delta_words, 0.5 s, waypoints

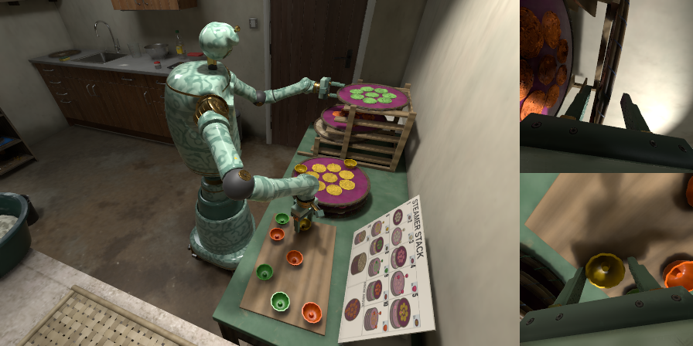R 151 806 667, 2 100 -3, -74 -1 -67, 70. L 435 514 1355, 87 0 -49, -1 -100 -1, 51. Base. Camera 837, -2 62 78, 100 4 0

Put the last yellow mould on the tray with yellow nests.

R right 0 close 30 L right 0 close 51 B500500500
